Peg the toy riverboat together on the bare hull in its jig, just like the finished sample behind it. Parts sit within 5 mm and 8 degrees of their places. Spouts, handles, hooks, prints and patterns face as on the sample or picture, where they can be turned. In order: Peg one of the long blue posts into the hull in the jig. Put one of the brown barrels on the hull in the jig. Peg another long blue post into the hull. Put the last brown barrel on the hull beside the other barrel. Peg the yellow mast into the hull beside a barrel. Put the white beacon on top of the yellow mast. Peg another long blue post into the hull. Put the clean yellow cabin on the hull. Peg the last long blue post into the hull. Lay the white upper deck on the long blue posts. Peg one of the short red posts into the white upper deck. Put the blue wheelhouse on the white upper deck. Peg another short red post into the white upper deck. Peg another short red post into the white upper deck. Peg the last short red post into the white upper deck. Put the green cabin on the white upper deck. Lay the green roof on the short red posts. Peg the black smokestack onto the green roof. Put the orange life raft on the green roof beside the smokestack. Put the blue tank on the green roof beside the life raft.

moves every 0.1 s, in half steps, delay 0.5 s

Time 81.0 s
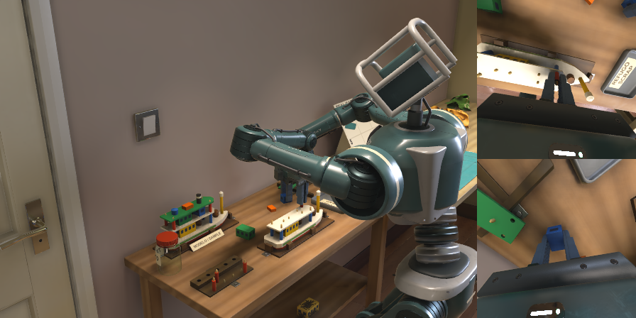C521 R540702666500600501540501409026e608616671 L547681616499600501568500573009e503608558

L495506503
L496508505
L498508505
L500506504
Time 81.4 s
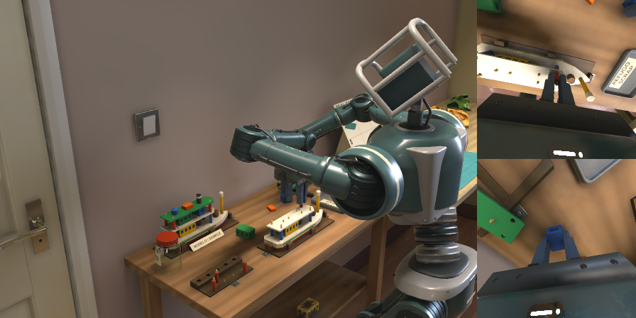C521 R540702666500600501540501409026e608616671 L546681616500600500568500573009e503608558

L502506504
L503506505
L505506504
L505506502
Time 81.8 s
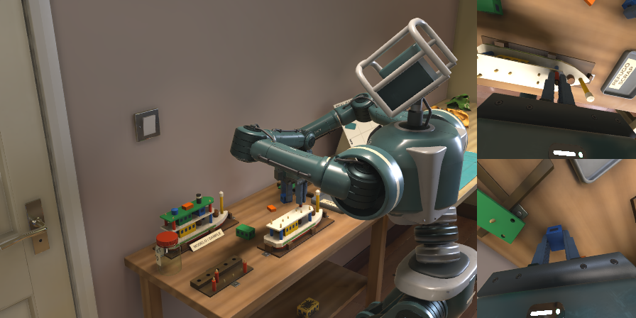C521 R540702666500600501540501409026e608616671 L546681617499600500568501573009e503608559

L505508502
L505506502
L505506502
hold
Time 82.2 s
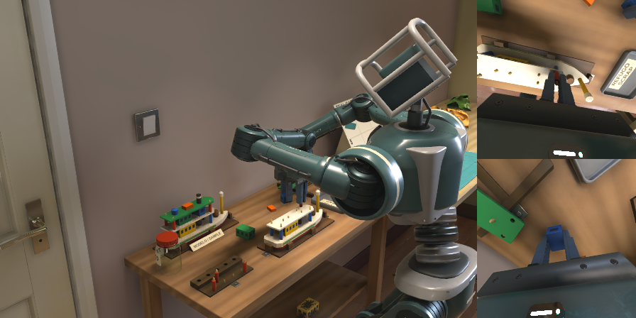C521 R540702666500600501540501409026e608616671 L547681617499600500568501573009e504608559

L506506499
L507506496
L506506495
hold
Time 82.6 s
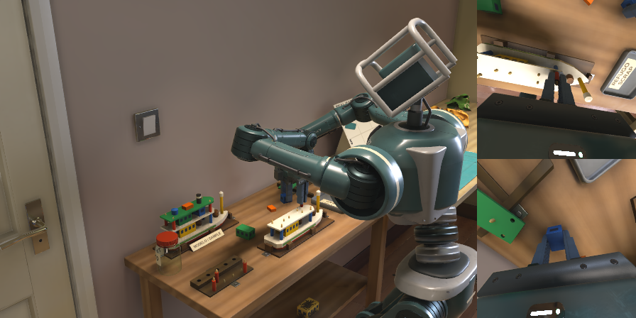C521 R540702666500600501540501409026e608616671 L547681617498600500568501573009e504608560

L502508495
L503508492
L500508491
L500508491
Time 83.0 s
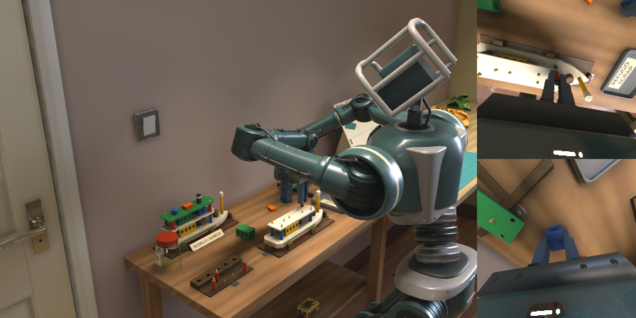C521 R540702666500600501540501409026e608616671 L547681616498600501568501573009e504608559

hold
L497508495
L496508493
L495508494
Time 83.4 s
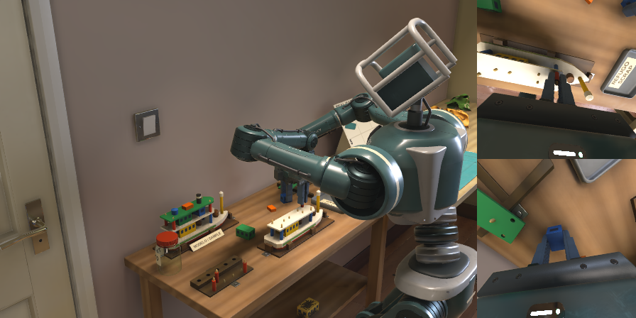C521 R540702666500600501540501409026e608616671 L547681616499600501568500573009e503608558

L494508496
hold
L493508499
L491508500
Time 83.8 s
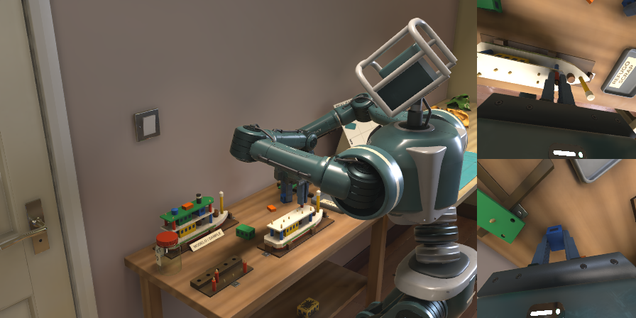C521 R540702666500600501540501409026e608616671 L547681615499600501568500573009e503608558

hold
L494508501
L492508502
L493508504
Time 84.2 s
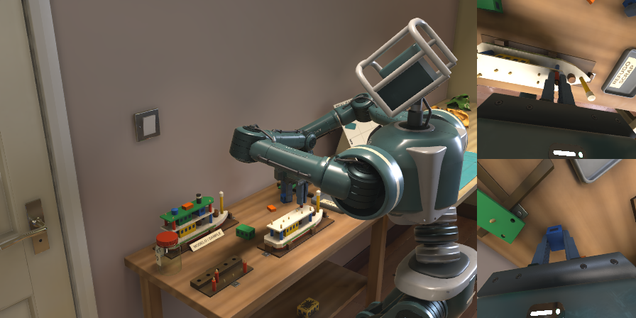C521 R540702666500600501540501409026e608616671 L546681615499600501568500573009e502608557

L495508503
L497506504
hold
L498508505
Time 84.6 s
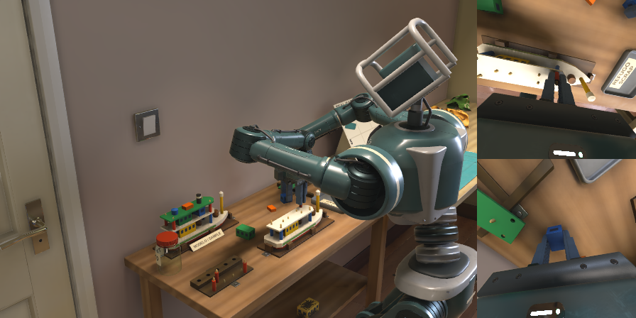C521 R540702666500600501540501409026e608616671 L546681616500600500568500573009e502608558

L501508506
L503506505
hold
L502506504
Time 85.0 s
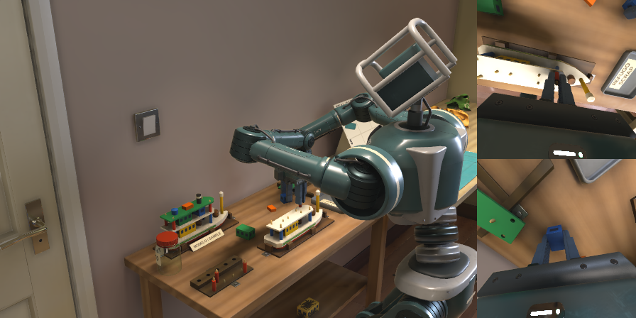C521 R540702666500600501540501409026e608616671 L546681616500600500568500573009e503609558

L505506504
L506508504
L506506504
hold
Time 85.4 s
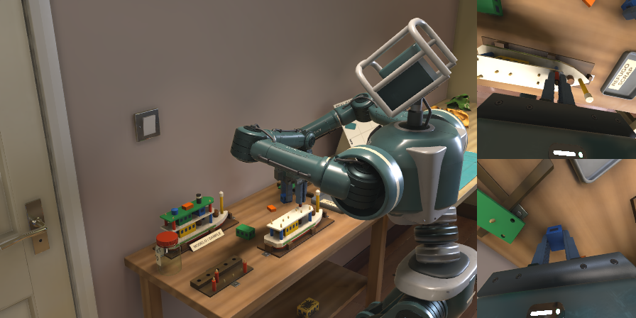C521 R540702666500600501540501409026e608616671 L546681617499600500568501573009e503608559

L505506502
L508506503
hold
L507506501
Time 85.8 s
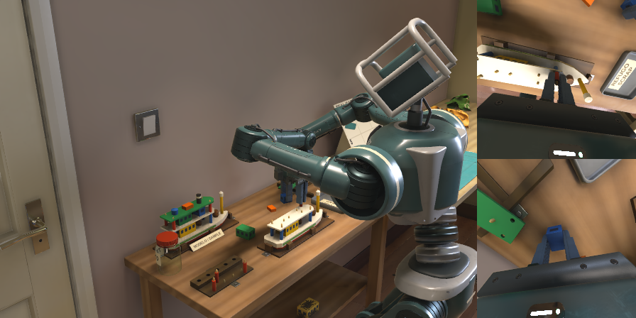C521 R540702666500600501540501409026e608616671 L547681617498600500568501573009e504608560

hold
L507506501
L509506500
hold
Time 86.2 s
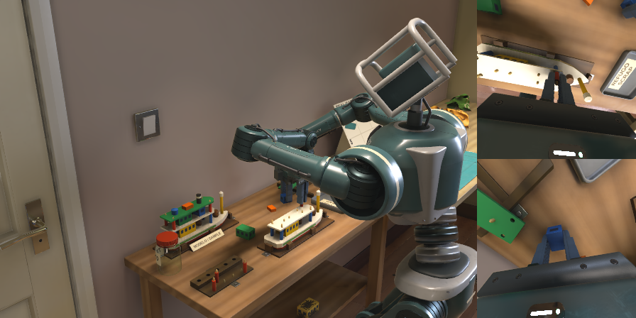C521 R540702666500600501540501409026e608616671 L547681617498600500568502573009e504608560

L508508498
hold
L507506496
L504506495
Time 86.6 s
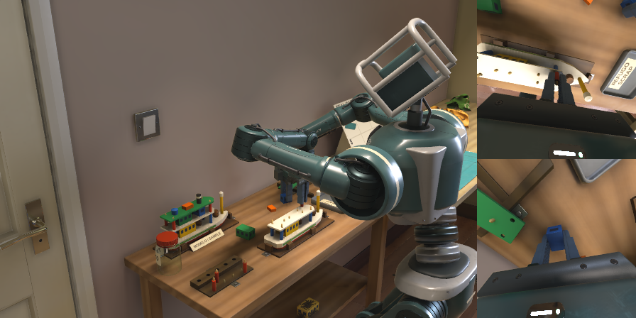C521 R540702666500600501540501409026e608616671 L547681617498600500568502573009e504608560

L506506495
L505508493
L503508492
L500508491
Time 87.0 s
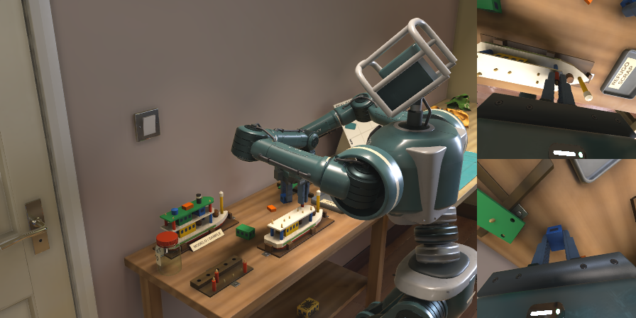C521 R540702666500600501540501409026e608616671 L548681616497600501568501573009e504608560

L499508489
L497508490
L496508493
hold
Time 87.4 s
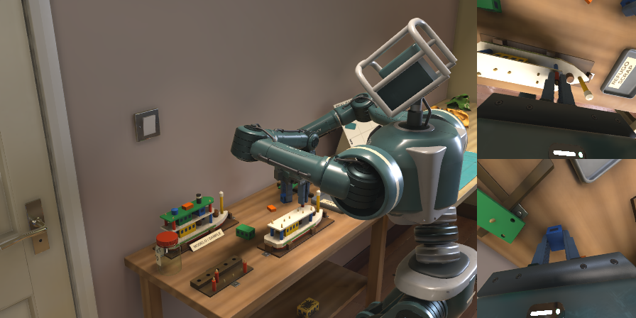C521 R540702666500600501540501409026e608616671 L548681616498600501568500573009e503608559

L495508494
L493508495
L491508496
hold
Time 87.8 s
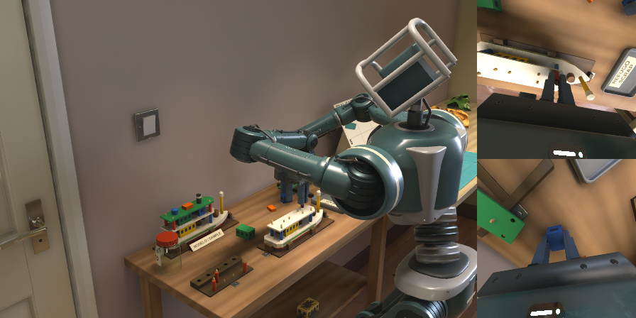C521 R540702666500600501540501409026e608616671 L547681615499600502568499573009e502608558

L492508497
L490508498
hold
L493508499
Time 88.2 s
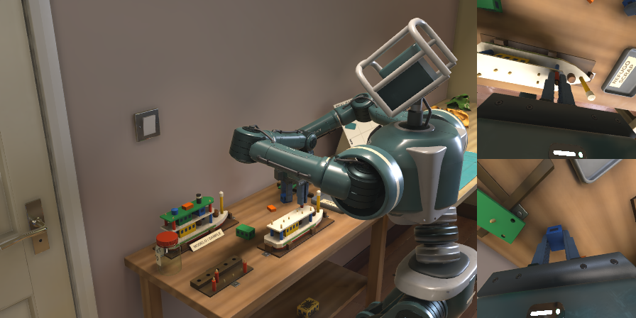C521 R540702666500600501540501409026e608616671 L547681615500600501568499573009e502609557

L494508501
L494508501
L495508503
L495508503
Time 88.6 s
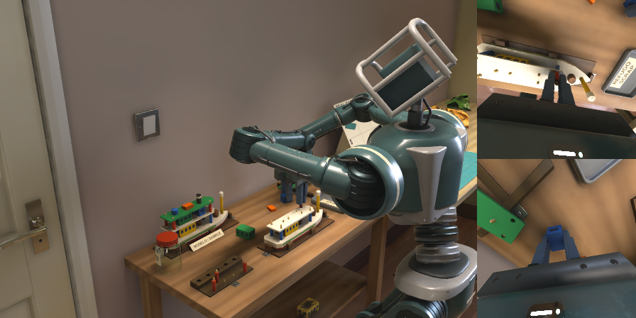C521 R540702666500600501540501409026e608616671 L546681615500600501568499573009e502609557

L495508503
L496508505
L498508505
hold
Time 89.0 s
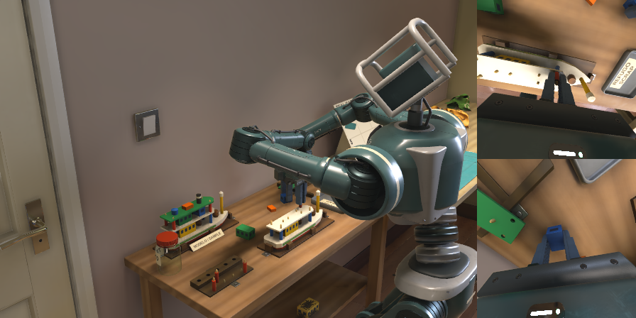C521 R540702666500600501540501409026e608616671 L546681616500600500568500573009e502609557

L497508504
L498508505
L501506506
hold
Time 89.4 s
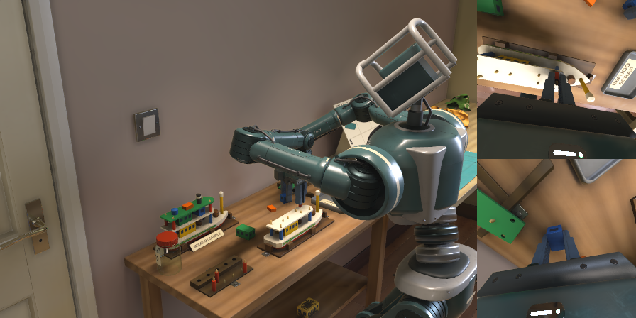C521 R540702666500600501540501409026e608616671 L546681616499600500568501573009e503609558

L502508504
L503508505
L505506506
hold
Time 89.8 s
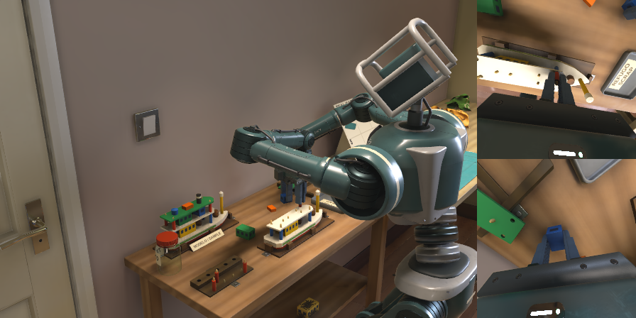C521 R540702666500600501540501409026e608616671 L546681617499600499568501573009e503609559

L505508504
L505506502
L506506504
L506508504
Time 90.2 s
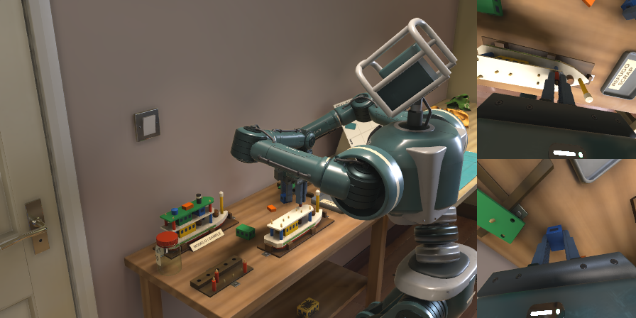C521 R540702666500600501540501409026e608616671 L546681617499600499568501573009e503609559

L507506501
hold
L506508499
L508508498
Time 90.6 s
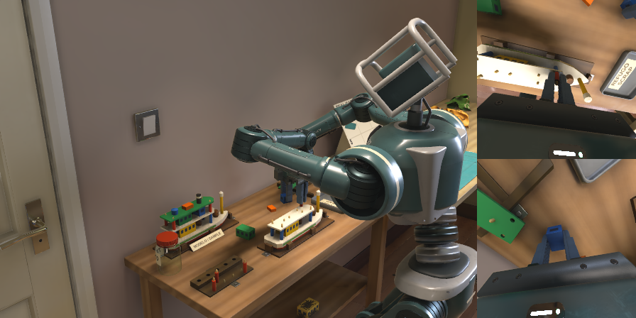C521 R540702666500600501540501409026e608616671 L547681617498600500568501573009e504609560

L508506498
L507506496
L506508495
hold
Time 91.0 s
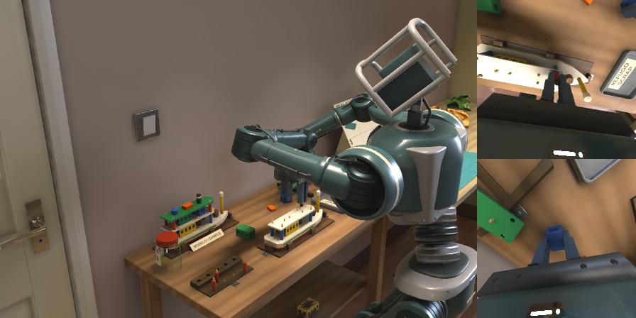C521 R540702666500600501540501409026e608616671 L547681617498600500568501573009e504609560

L505506493
L504508491
L503508492
L502508490
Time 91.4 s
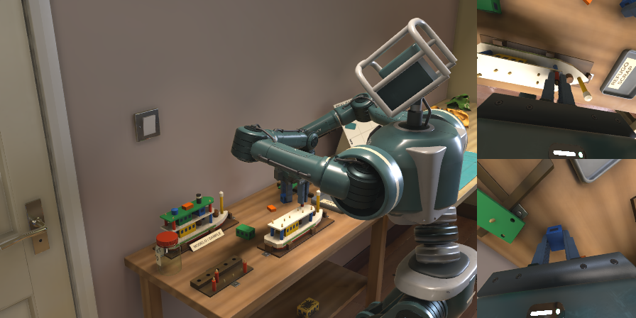C521 R540702666500600501540501409026e608616671 L548681617498600501568501573009e504609560

L500508491
L499508494
L497508495
L494508496
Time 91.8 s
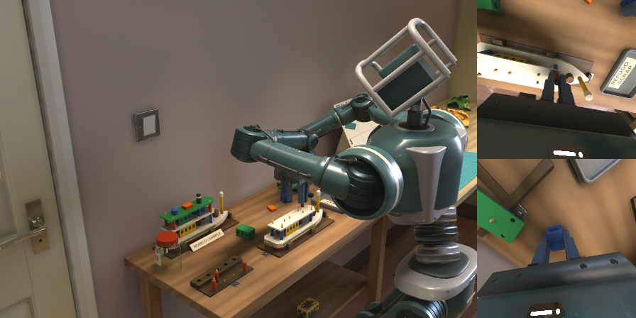C521 R540702666500600501540501409026e608616671 L548681616498600501568500574009e503609559

L493508499
L494508501
hold
L498508501
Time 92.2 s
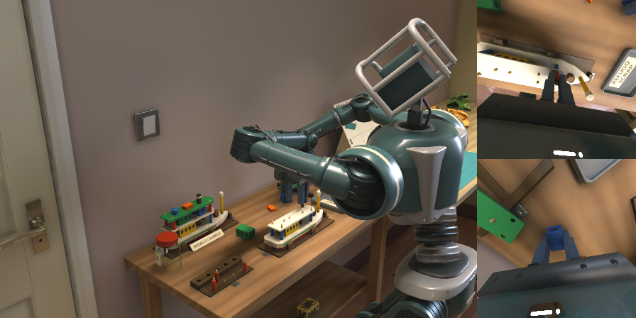C521 R540702666500600501540501409026e608616671 L547681616499600501568500573009e503609558

L500508500
hold
hold
hold
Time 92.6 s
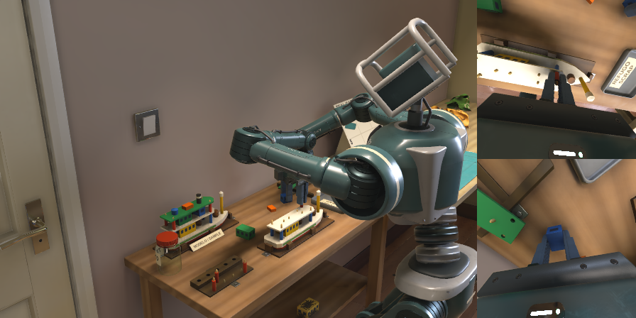C521 R540702666500600501540501409026e608616671 L547681616499600500568500573009e502609558

hold
R499492498 L498508501500500500511
R500480496499496498500e501480497
R499466485500484500500
R502460472500474500500 L501500502
R503462467500468500500 L503486501
R502466465500466500500 L500472500
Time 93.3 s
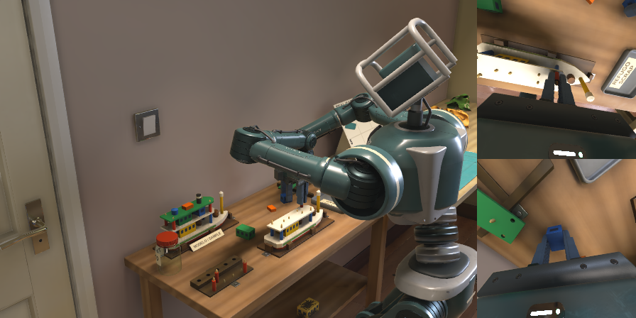C521 R540702665500600501540500409026e608616671 L547681616499600500568500573009e503609558

R501470463500466500500 L495462496
R501470463500466500500 L491456487500496500500
R503472462502464499500 L475466468500488500500
R503474462502464499500 L458478452500480500506
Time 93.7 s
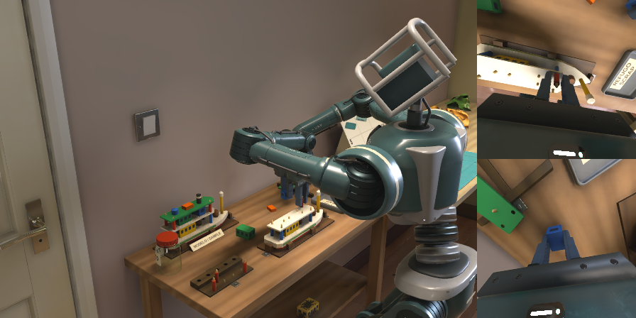C521 R540695661500600501553500415026e609610670 L547682616499600500568500573020e503609558

R501476463500466500500 L439492434500474500500e472490420
R501474463499466498500 L431502423498470501500
R504474464499466498500 L430506421500470500500
R504476464500464500500 L428512420499468498500
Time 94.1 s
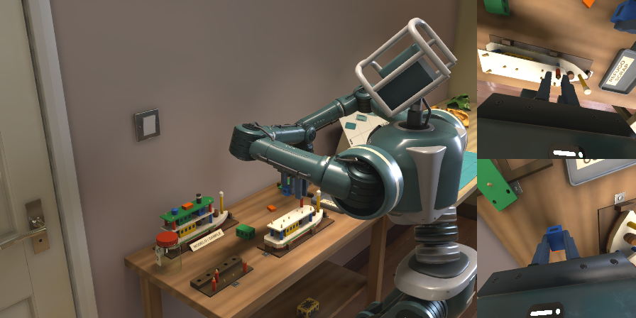C521 R541688653500600501574501432026e609606670 L545673614499600500566500575020e501605553

R502478465500466500500 L430514419499468498500
R501478463500466500500 L430516419498470501500e498514391
R503476462500464500500 L430518421498470501500
R504478464500466500500e493484490 L431516423500468500500
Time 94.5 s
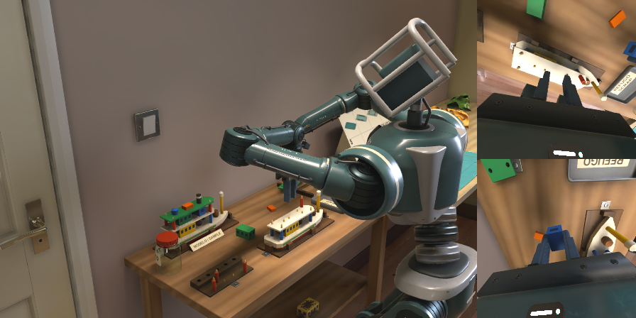C521 R541682645501600502589500455026e609603668 L532672599499600500549500587026e494605532

R501480463500466500500e492482488 L430518424500468500500
R501480463500466500500 L429520422500470500500
R503480462500466500500 L429520422498470501500
R503482462500464500500 L430522421498470501500
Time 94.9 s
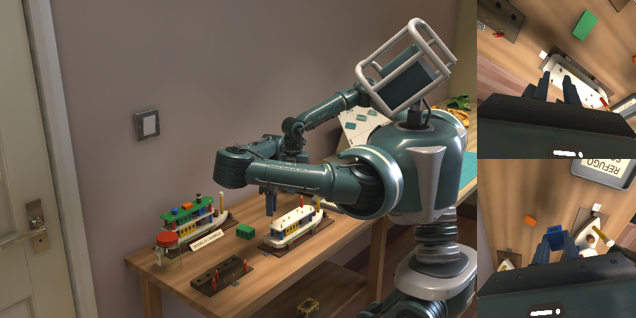C521 R542677637500600502598501480026e608601667 L516675581500600500527500596026e494609507

R502482465500464500500 L431524423500468500500
R502484465499466498500 L431526423500470500500
R501488463499466498500 L439528433500474500500
R503492462500466500500 L449530443500478500500
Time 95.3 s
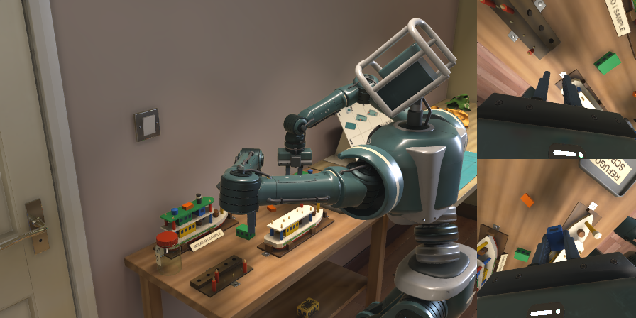C521 R543672629499600502600500507026e606598665 L500679563500600500503500600026e499616487

R503494462500466500500 L466530464498484501500
R502498465500466500500 L485524483
R502506465500464500500 L495514496
R502516465500466500500
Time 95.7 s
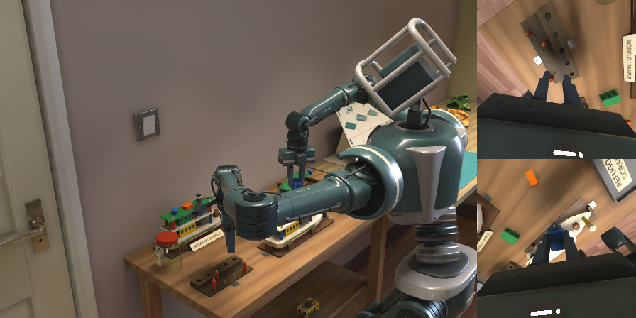C521 R543668621499600502594500534026e603597662 L485685546501600500480500598026e507621474

R502534470500472500500 L500500500
R502546477500478500500e482518491
R503542487498488501500
R502530495
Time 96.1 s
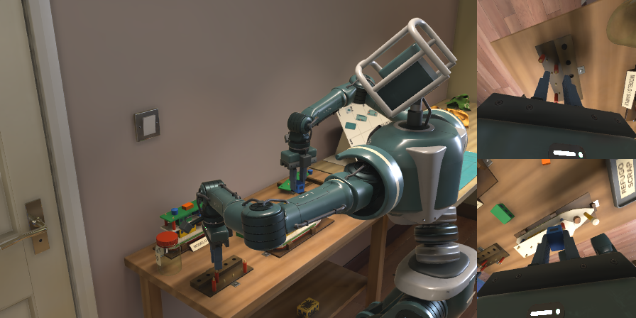C521 R544667612499600501582500558026e600598660 L479691539500600500471501596026e509622472

R500516500500500500500
hold
hold
hold
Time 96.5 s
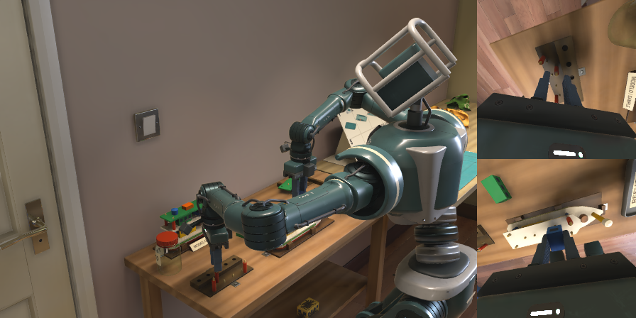C521 R544675606499600501569500573026e596602658 L479691539500600499471501596026e509622472

hold
hold
hold
R500500500
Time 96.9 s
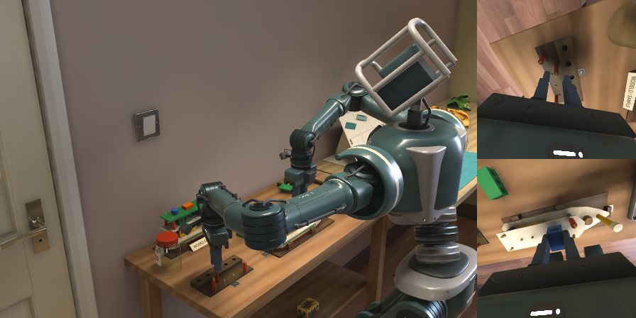C521 R544678606499600501568500573026e596603658 L479691539500600499471501596026e509622472

hold
R502500499
hold
R502498499
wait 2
R499508498 L500506500502498499500
R499518498499498498500 L500514500
R500522500 L500528500
R500520500 L500536500
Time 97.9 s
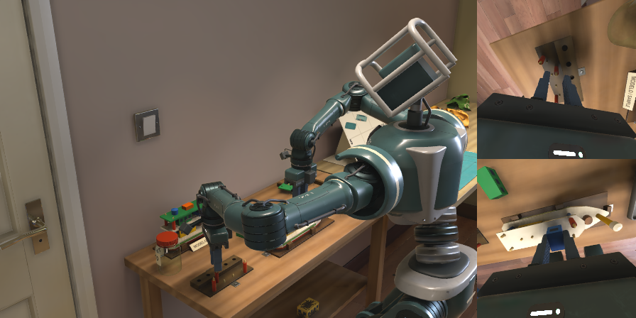C521 R545678606499600501568500573026e596602658 L479691539500600499471501596026e509622472

R502522499 L500530500
R500522500 L500520500
R500516500
L498504501
